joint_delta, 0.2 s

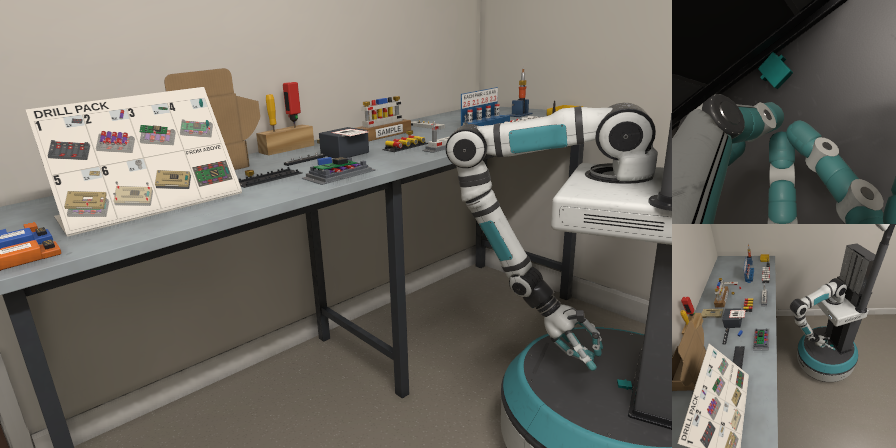R joints -11 89 119 26 18 -18, 75 38 336, -71 0 -71, 71 0 -71, 6, tips 0 -14 147, 112 -37 130, 7 7 147, -7 7 147, -35 -11 147. Torso joints 456. Base. Camera -60 1357 1183, 54 -77 -34, -83 -55 -8

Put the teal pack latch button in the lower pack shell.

R500500501501499498497t500521489i496502503m503507501r497507501l490497500 B500500500
